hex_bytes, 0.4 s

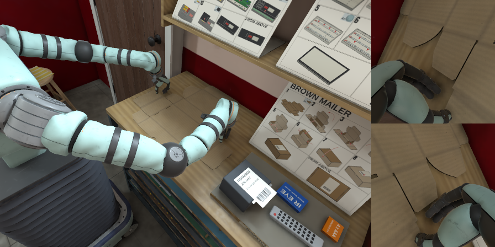R 208 664 557, -3 96 -27, 52 24 82, 26, tips 13 21 104, 18 58 105, 3 61 105. L -82 664 853, -27 96 -1, -83 -24 -51, 27, tips 13 -20 104, 18 -58 105, 4 -61 105. Base. Camera 1536, 5 72 69, 100 -7 0

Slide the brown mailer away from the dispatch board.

7FF810812800800800A057F97E080980082880D8008008008037F9810800800800A027F981A8038007E8806800800800800800800
